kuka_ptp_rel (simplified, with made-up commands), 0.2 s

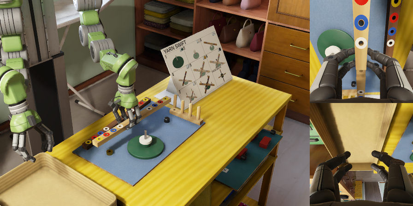R joints 32 -7 76 56 140 138 7, 526 -414 168, 34 2 -94, -7 100 0, 50, tips 18 -33 146, 18 33 147, -18 33 147, -18 -33 147. L joints -25 12 63 34 54 -139 79, 539 -20 91, 0 0 -100, -100 -1 0, 21, tips 19 17 146, 18 -19 146, -18 -19 146, -18 18 146. Torso joints 711. Base. Camera 1481 -918 987, -56 64 -53, 75 67 1

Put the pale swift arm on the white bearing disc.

R: PTP_REL {A1 0.03, A2 0.02, A3 1.03, A4 -0.40, A5 -0.74, A6 1.10, A7 -0.69}
R: GRIP(49.9)
L: PTP_REL {A1 0.01, A2 14.88, A3 -9.71, A4 -6.16, A5 -1.86, A6 2.01, A7 -4.30}
L: GRIP(6.0)
SET_torso({t1 -5.6})
